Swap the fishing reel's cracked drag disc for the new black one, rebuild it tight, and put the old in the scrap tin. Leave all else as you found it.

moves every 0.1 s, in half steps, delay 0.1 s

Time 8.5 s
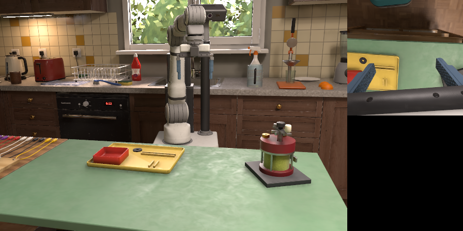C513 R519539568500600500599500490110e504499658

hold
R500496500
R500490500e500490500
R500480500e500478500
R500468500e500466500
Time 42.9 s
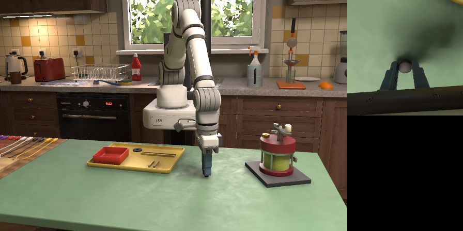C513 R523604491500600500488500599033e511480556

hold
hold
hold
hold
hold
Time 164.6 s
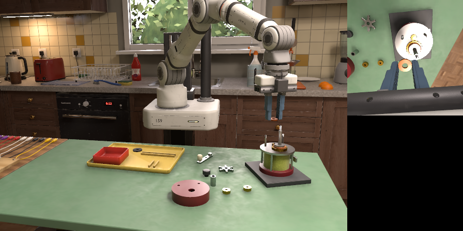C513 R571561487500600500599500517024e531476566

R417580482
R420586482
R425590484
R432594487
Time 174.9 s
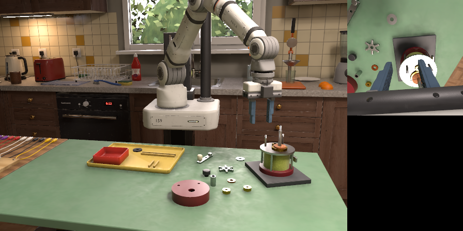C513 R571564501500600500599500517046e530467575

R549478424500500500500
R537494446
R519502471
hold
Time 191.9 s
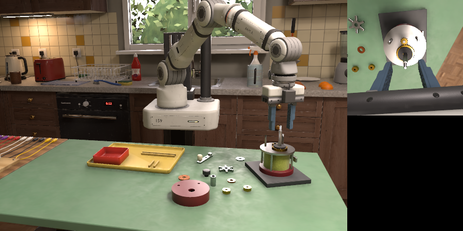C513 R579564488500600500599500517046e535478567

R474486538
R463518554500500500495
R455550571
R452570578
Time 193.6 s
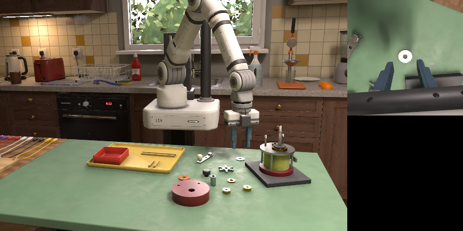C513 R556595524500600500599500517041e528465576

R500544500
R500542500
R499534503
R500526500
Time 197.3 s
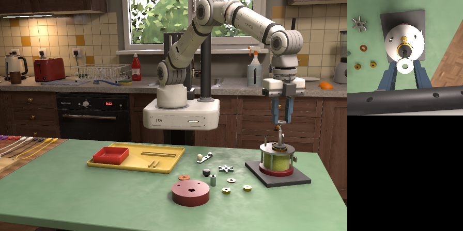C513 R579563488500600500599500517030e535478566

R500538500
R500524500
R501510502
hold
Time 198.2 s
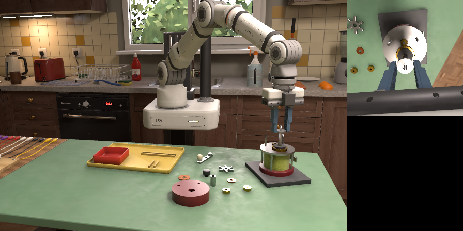C513 R579570488500600500599500517030e536481565

R500548500
R500546500
R499534503
R500522500
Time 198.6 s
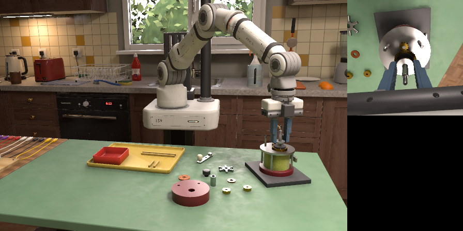C513 R579580488500600500599500517030e537484563

R500508500
hold
hold
R500500500500500500511
hold
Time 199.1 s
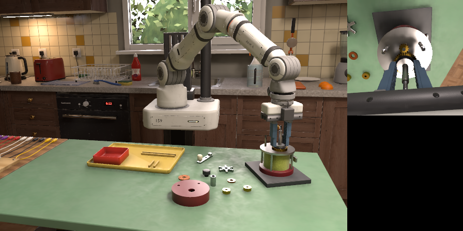C513 R579581488500600500599500517030e537484562

hold
hold
hold
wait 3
R500474500
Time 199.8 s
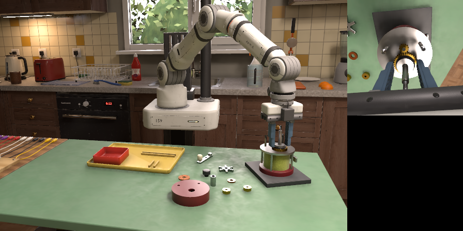C513 R579581488500600500599500517041e537484562

R500446500
R500416500
R498406501
R492408498
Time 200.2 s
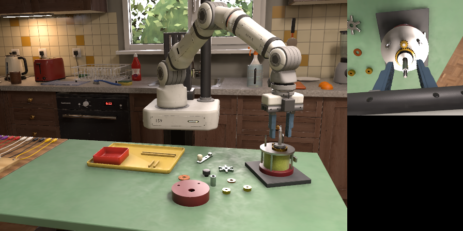C513 R579569488500600500599500517041e536479565

R478426495
R459464491
R441502486500500500494
R424544482
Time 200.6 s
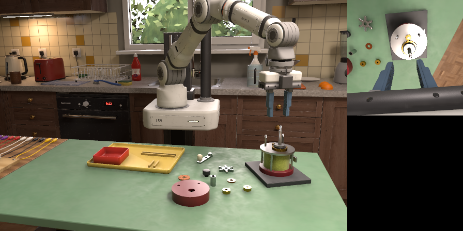C513 R573557487500600500599500517041e531475567

R413574480
R412594481
R415600483
R421602484
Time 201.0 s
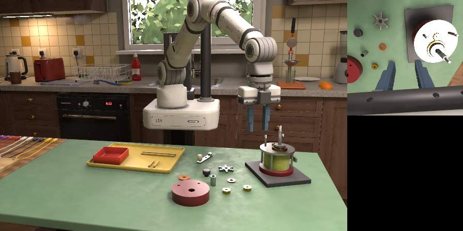C513 R556572483501600500599499517035e524477562

R426600485
R443586489
R461566492
R482534495
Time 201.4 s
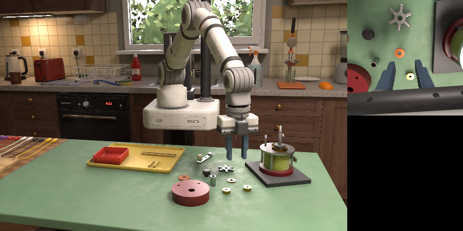C513 R543591480501600500599499517035e520484555

R494512499
hold
hold
hold
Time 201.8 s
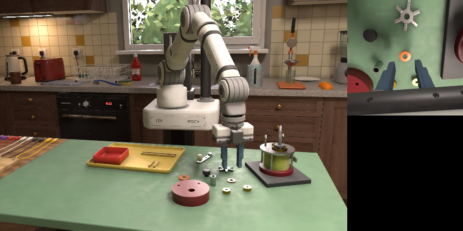C513 R541594480500600500599500517035e520485554

hold
R500516500
R498534501
R498546501
R500542500
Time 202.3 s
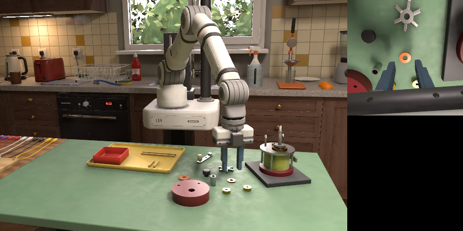C513 R541599480500600500599500517035e520487553

R501534502
R501524502
R500514500
hold
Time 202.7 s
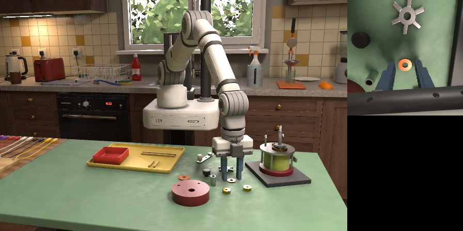C513 R541605480500600500599500517035e521490551

R500502500
R500500500500500500465
hold
hold
hold
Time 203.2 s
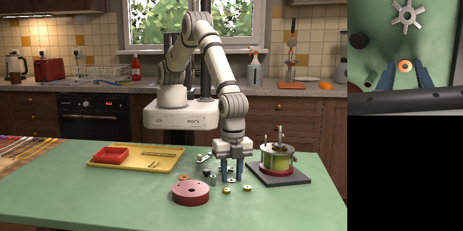C513 R541606480500600500599500517029e521491551

hold
hold
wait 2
R500486500
R500466500
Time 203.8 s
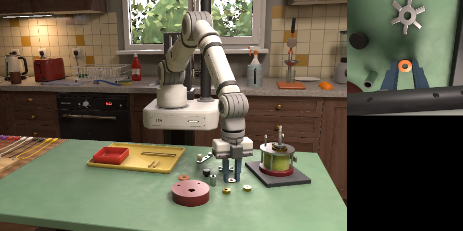C513 R541606480500600500599500517024e521490551

R503430501
R508398502
R519378504
R530376507
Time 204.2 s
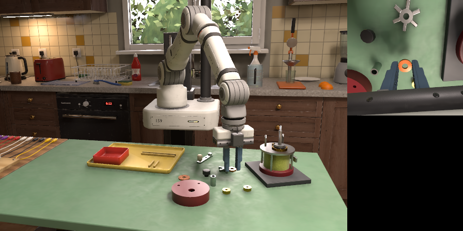C513 R542593480500600500599500517024e520484555

R547384510
R562394515
R583408518
R597426521
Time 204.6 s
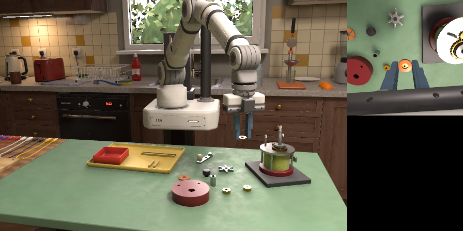C513 R553567483500600500599500517024e524474564

R611456524
R611484524
R586512519
R554526513
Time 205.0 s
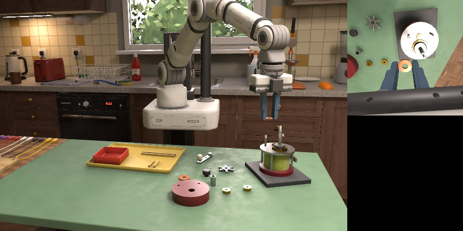C513 R572559487500600500599500517024e531476566

R523520507
hold
hold
hold
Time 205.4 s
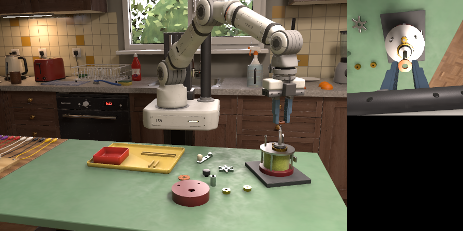C513 R579563488500600500599500517024e535478566

hold
R500518500
R500536500
R500538500
R500524500
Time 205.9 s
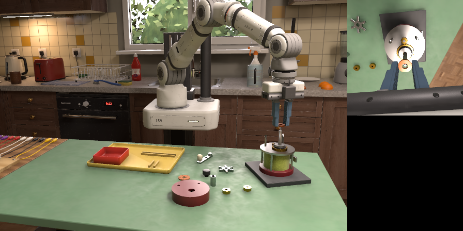C513 R579567488500600500599500517024e536480565

R498510501
hold
R500500500
hold
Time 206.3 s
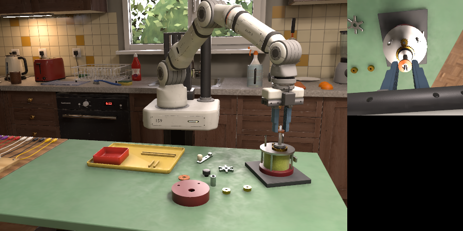C513 R579569488500600500599500517024e536480565

R500502500
R500516500
R500532500
R500542500
R500540500
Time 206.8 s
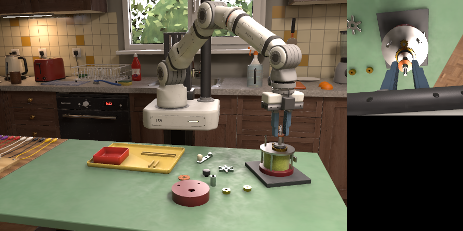C513 R579575488500600500599500517024e537482564

R498532501
R499522503
R501510502
R500502500
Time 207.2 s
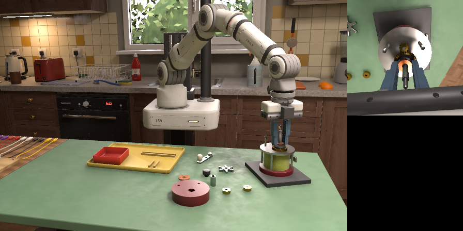C513 R579580488500600500599500517024e537484563

hold
hold
R500500500500500500511
hold
hold
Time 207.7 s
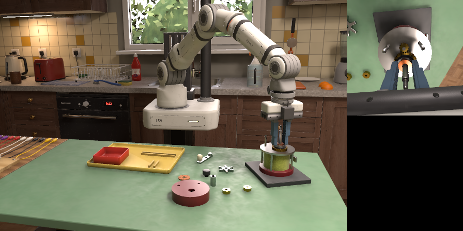C513 R579580488500600500599500517031e537484563

R500500500
hold
hold
R500474500
R500448500
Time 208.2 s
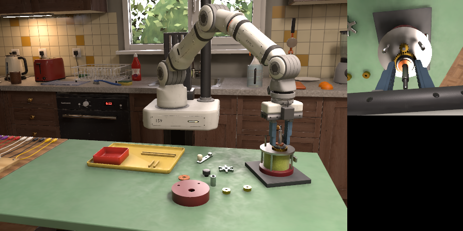C513 R579579488500600500599500517035e537483563

R500420500
R497414499501500502540
R488416493500500500540
R473432487500500500540
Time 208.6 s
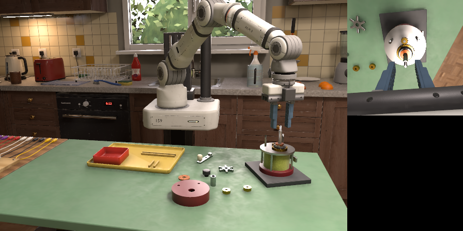C513 R578564488500600500599500517035e536479565

R446458475500500500540
R422490464500500500540
R403520455500500500540
R393538452500500500540
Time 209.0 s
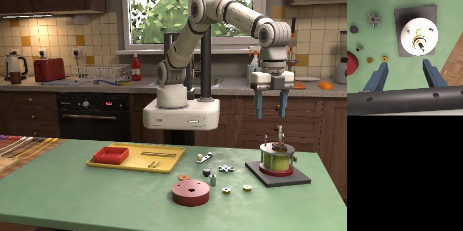C513 R564558481500600500599500517071e528477564

R393552452501500502539
R395558451
R396564453
R397566454
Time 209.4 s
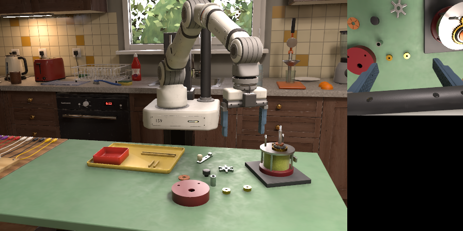C513 R542570471500600501599500517107e519482556

R400568455
R403570455
R403572455
R405570459
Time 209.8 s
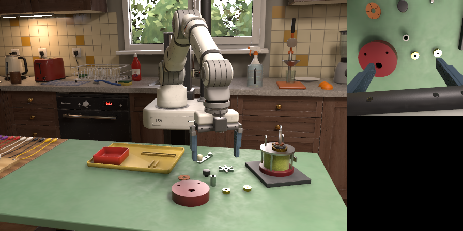C513 R522584462500600501599500517110e510492548

R420562464
R439548472
R469526484
R488508496
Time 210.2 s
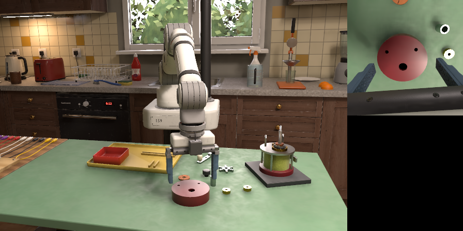C513 R509594456500600501599500517110e503501542

hold
hold
R501514502
R501530502
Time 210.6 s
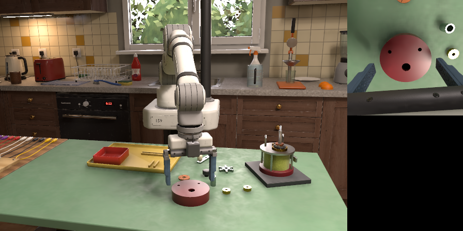C513 R509595457500600500599500517110e503501542

R501538502
R500534500
R500524500
R500516500
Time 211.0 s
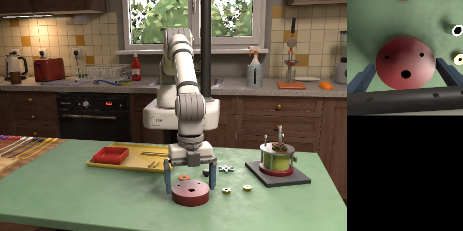C513 R509602457499600500599500517110e503505541

R500508500
hold
hold
R501500502499500498460
R501500502499500498460
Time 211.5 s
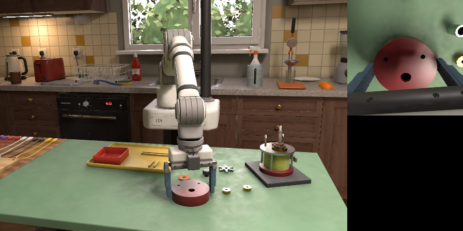C513 R509603457500600500599500517110e503505541

R500498500500500500460
R500498500500500500460
R500500500500500500490
R498500501500500500490
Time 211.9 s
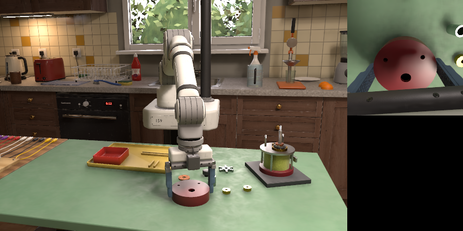C513 R509603457500600500599500517103e503505541

R500498500500500500490
hold
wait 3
R500486500
R501468502
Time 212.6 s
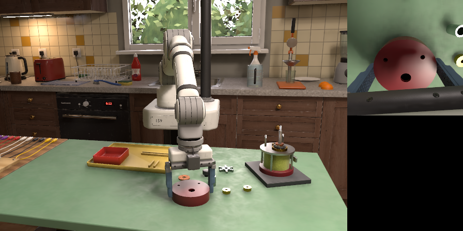C513 R509603457500600500599500517103e503505541

R513434509
R530408517
R555394527
R573402536
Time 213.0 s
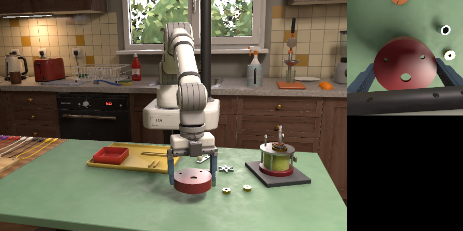C513 R513589459500600500599500517103e506494546

R587414544
R593424549
R600432552
R603438553
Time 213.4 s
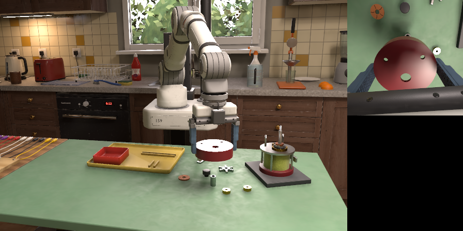C513 R531572468500600499599500517103e514482555

R606444554
R608450554
R612458556
R613466558
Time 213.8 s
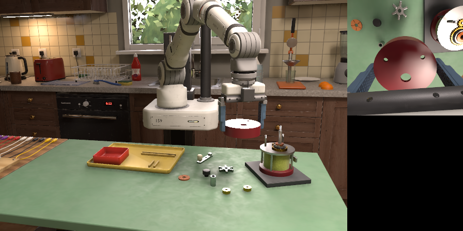C513 R552561479500600500599500517103e524475563

R610476558
R603488553
R577506539
R547520525
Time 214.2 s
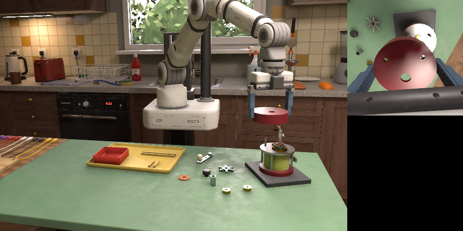C513 R574557490500600500599500517103e533474569

R518518510
R505506504
hold
hold
